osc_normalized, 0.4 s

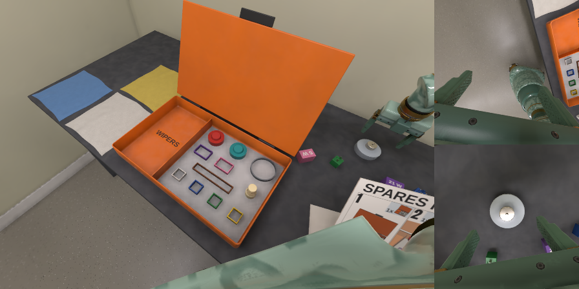R 345 -652 100, 7 -9 -99, -81 -58 0, 95. L 438 364 401, 0 0 -100, 0 -100 0, 110. Base. Head -17 54. Camera 118 -21 619, 56 -17 -81, -29 -96 0

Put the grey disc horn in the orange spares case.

[0.023, -0.057, -0.245, 0.032, 0.021, 0.000, -0.83, 0.000, 0.000, 0.000, 0.000, 0.000, 0.000, -1.00, 0.000, 0.000, 0.000, 0.000, 0.000]
